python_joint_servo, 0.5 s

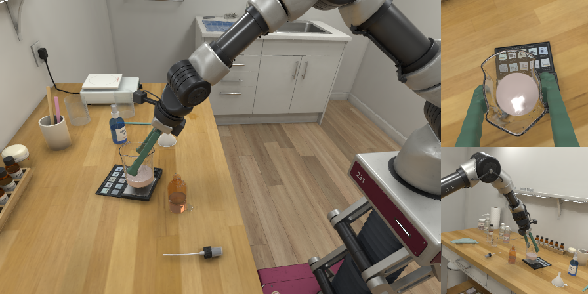R joints 25 50 21 87 -52 19 -139, 750 -157 108, 50 -13 -86, -20 -98 3, 68. Torso joints 294. Camera 656 421 567, -17 -79 -59, -99 16 6
arm.servo_j([0.443, 0.870, 0.374, 1.513, -0.901, 0.335, -2.434])
arm.gripper.move(0.068)
torso.move(0.294)

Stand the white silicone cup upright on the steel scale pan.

arm.servo_j([0.410, 0.893, 0.336, 1.510, -0.919, 0.306, -2.397])
arm.gripper.move(0.060)
